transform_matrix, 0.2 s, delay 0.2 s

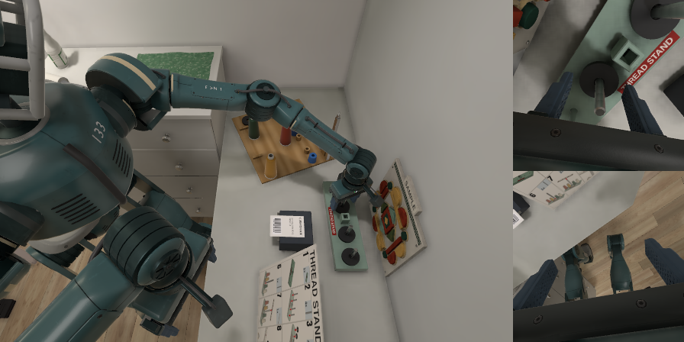R 399 -99 374, 0 0 -100, 0 -100 0, 110. L 601 351 56, 0 0 -100, -69 -73 0, 62. Base. Camera 553 -143 858, -26 51 -82, 91 41 -4
right matrix: 1.000 0.000 -0.001 0.399 0.000 -1.000 0.001 -0.099 -0.001 -0.001 -1.000 0.374; gripper: 0.110
left matrix: 0.726 -0.688 -0.004 0.601 -0.688 -0.726 0.004 0.351 -0.005 0.000 -1.000 0.056; gripper: 0.062
base: 0.000 0.000 0.000

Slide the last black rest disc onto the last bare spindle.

right matrix: 1.000 0.000 0.000 0.399 0.000 -1.000 0.001 -0.099 0.000 -0.001 -1.000 0.374
left matrix: 0.851 -0.525 -0.002 0.564 -0.525 -0.851 0.005 0.371 -0.005 -0.003 -1.000 0.127
